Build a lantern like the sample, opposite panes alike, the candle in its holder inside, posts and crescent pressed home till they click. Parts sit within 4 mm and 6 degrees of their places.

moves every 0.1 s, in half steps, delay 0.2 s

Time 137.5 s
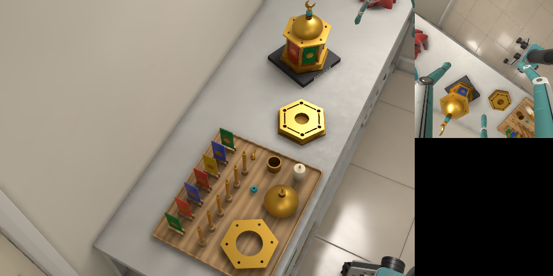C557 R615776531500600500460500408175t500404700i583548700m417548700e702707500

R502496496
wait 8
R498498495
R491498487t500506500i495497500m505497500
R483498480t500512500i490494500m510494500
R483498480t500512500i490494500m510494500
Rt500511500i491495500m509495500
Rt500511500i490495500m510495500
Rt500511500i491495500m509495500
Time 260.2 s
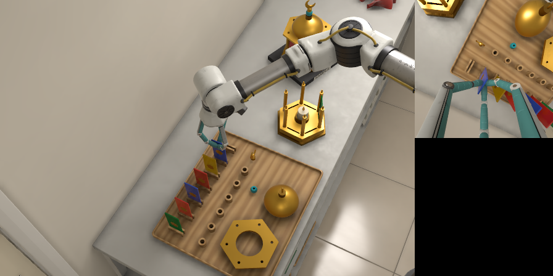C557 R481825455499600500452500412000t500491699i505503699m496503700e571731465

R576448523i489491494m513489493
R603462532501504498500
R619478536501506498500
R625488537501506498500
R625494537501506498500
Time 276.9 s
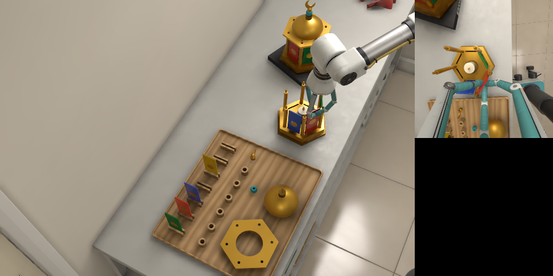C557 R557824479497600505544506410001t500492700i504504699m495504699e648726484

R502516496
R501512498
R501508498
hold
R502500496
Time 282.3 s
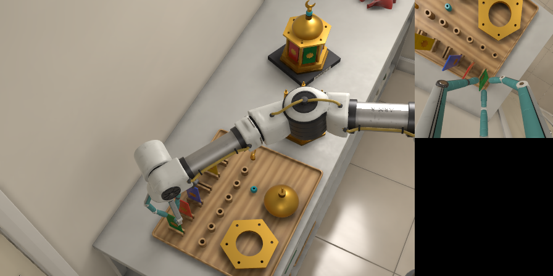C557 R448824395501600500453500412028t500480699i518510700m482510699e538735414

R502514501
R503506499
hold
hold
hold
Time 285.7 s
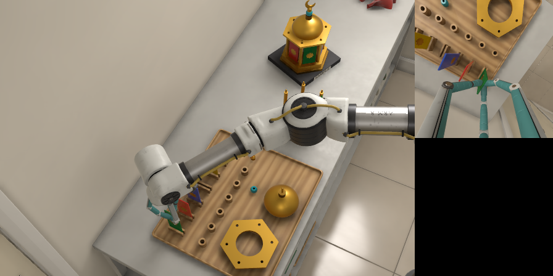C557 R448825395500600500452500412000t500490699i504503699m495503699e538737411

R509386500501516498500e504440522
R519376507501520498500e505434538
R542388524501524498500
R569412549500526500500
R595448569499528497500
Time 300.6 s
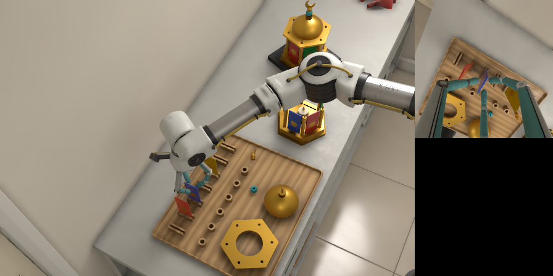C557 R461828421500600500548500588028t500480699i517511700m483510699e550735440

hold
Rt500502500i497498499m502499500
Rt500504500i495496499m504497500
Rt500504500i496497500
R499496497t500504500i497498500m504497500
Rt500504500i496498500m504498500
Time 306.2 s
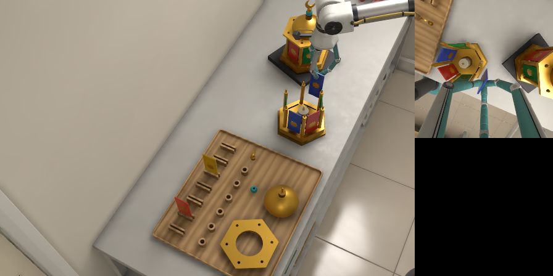C557 R563818511499600498556503583001t500491699i504504699m495504699e650724484

hold
hold
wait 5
R497498489
R491498482498500499500
R486500475
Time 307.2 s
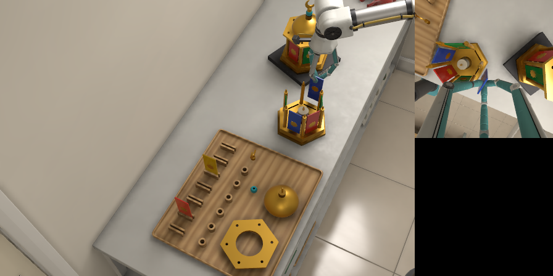C557 R563820511498600498556503583001t500491699i504504699m495504699e650725484

R484502474496498498500
R486504475
R489504478
R492504485
R497502489
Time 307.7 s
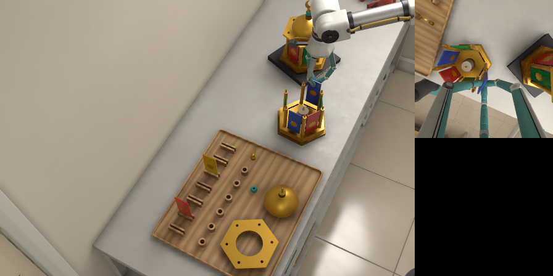C557 R561821507499600496556504583001t500491699i504504699m495504699e647725484

R499504493
R500504496
R502504496
R502504496
R502504496
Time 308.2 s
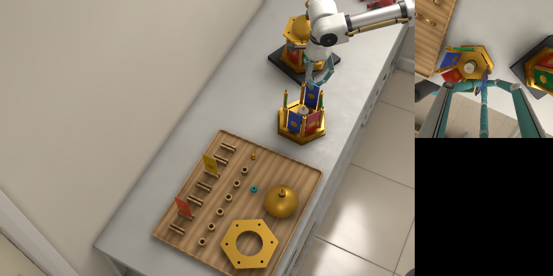C557 R559822506499600496556504583001t500491699i504504699m495504699e646725484

R502504496
R501502498
hold
hold
hold
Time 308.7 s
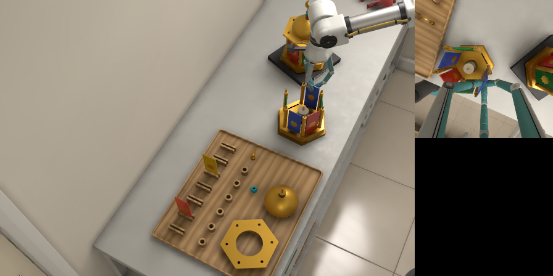C557 R560824506499600496556504583001t500491699i504504699m495504699e646726484

R502504496
R502512496
R502516496
R499514497
R499512497
R502508496
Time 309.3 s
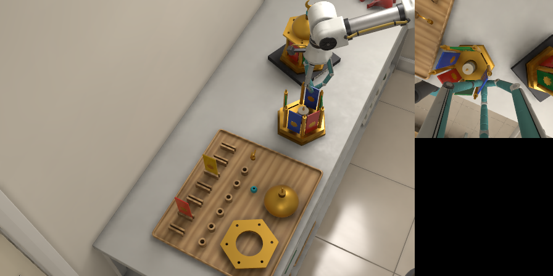C557 R559827506499600496556504583001t500491699i504504699m495504699e645726484

R502504496
hold
hold
Rt501509497i492494497m509494496
Rt500503499i497498499m503498499
Rt500499500i501500500m499500500
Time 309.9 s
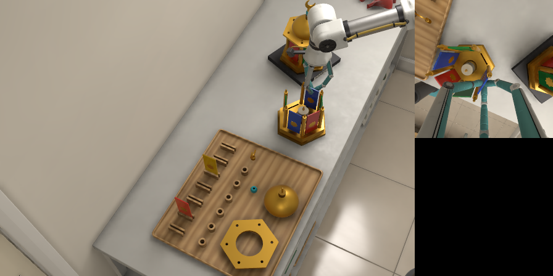C557 R559828506499600496556504583002t500491699i505504699m495504699e645727484

Rt500499500i501500500m499500500
Rt500498500i502501500m498501500
Rt500498500m498501500
Rt500494500i507503500m494503500
Rt500490500i511505500m490505500
Rt500493500
hold
R502494496
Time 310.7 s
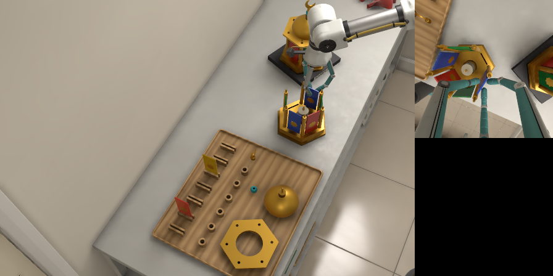C557 R559828506499600496556504583023t500481699i514509699m486509699e645727484

R502484496
R500468496
R498448495
R494430490
R478420477
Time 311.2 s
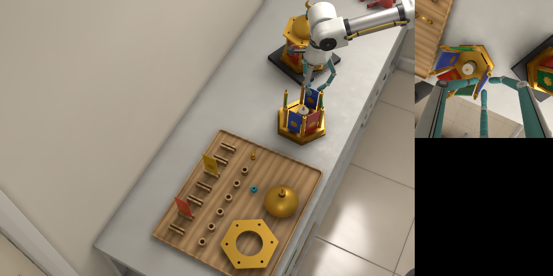C557 R559825506499600496555504583028t500480699i517510700m483510699e645726484

R459418457e479482505
R434430435500498500500e456484507
R414446418e433486508
R403464408503498499500e416492507
R397476403503498499500e406494504
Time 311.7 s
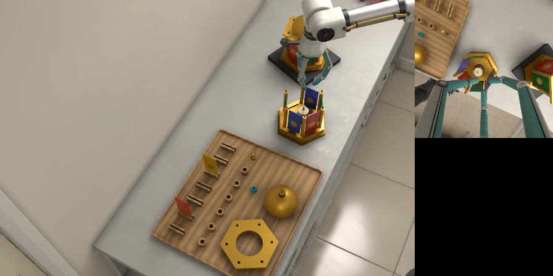C557 R550810497499600496555504583028t500480699i517510700m483510699e640723485

R396486400e401496501
R396494400500498500500e397498495
R396498400500496500500e395498491
R398502401e391500485
R399504399e390500478
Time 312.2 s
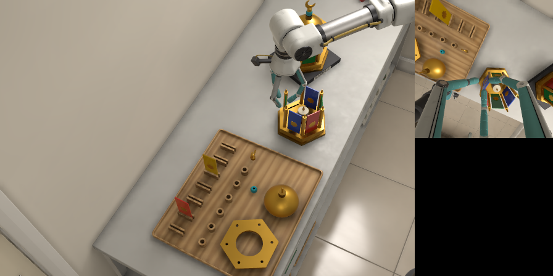C557 R530807479500600497554503584028t500480699i517510700m483510699e624722485

R399506399502498501500e388502472
R397508398
R396510400502496501500
R396512400
R398512401502496501500e391510445
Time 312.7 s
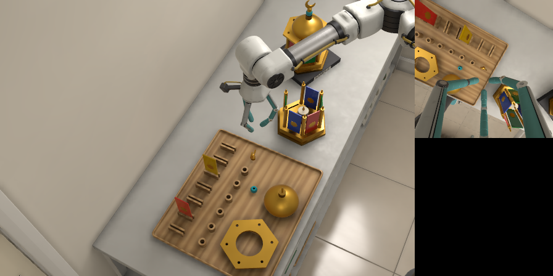C557 R508809458500600498552502585028t500480699i517510700m483510699e599721480

R398512401e390510437
R398514401e393510428
R400516402502498501500
R397514403
R400522402502496501500
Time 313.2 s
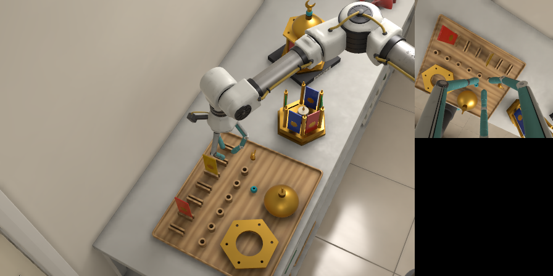C557 R486812437501600499551501586028t500480699i517510700m483510699e574724467

R400522402
R400528402e408526381
R404532406501498503500e414528373
R425544423e432532387
R449550447
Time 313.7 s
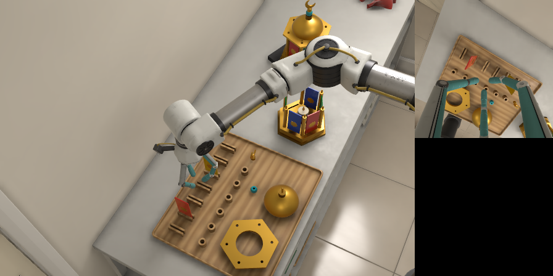C557 R462818415501600499549500587028t500480699i517510700m483510699e549729440

R474550471
R490540488
R499528497
R501516498
hold
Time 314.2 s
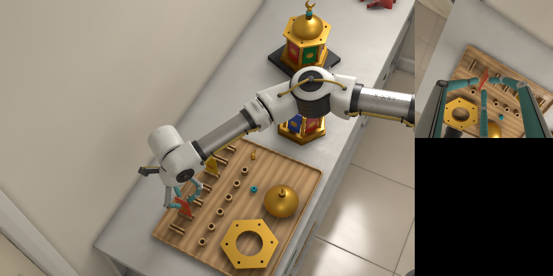C557 R455827409500600499548500587028t500480699i517510700m483510699e544735429

hold
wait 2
R500498496502498501500
R497498496
hold
hold
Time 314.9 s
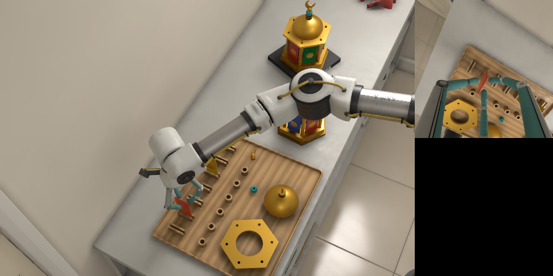C557 R455829409500600499548500588028t500480699i517510700m483510699e544736428

hold
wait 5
Rt500504500i496497500m504497500
hold
Rt500504500i496497500m504497500
Rt500504500i495498500m504498500
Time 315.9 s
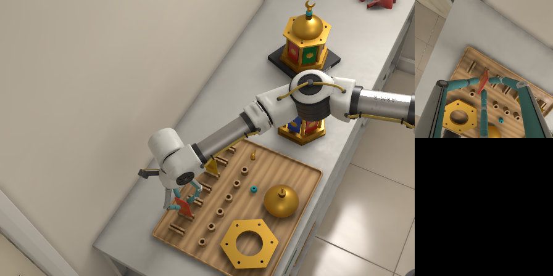C557 R454829409500600500548500588023t500482699i515509700m485509699e543736427

Rt500504500i496498500m504498500
Rt500504500i496498500m504498500
Rt500504500i496497500m504498500
Rt500504500i496497500m504498500
Rt500505500i495497500m504497500
